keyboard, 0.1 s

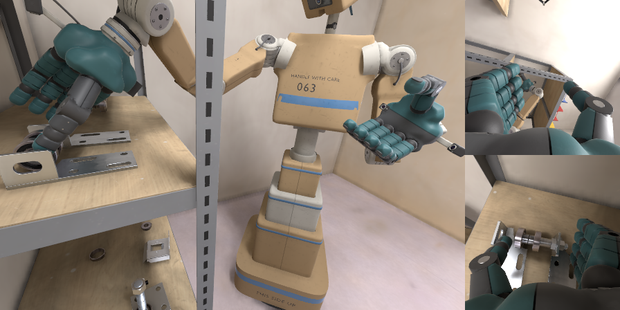R -315 116 361, -59 74 -33, -60 -11 79, 134, tips 0 -80 181, 43 80 184, 14 80 184, -14 80 184, -43 80 184. L 315 73 409, -81 -20 -54, 35 -92 -18, 90, tips 0 59 181, 43 -56 184, 14 -56 184, -14 -56 184, -43 -56 184. Camera 648, 3 40 91, 100 -7 0

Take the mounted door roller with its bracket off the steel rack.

R> a4 f4 s2 x2 thumb 0 4 0
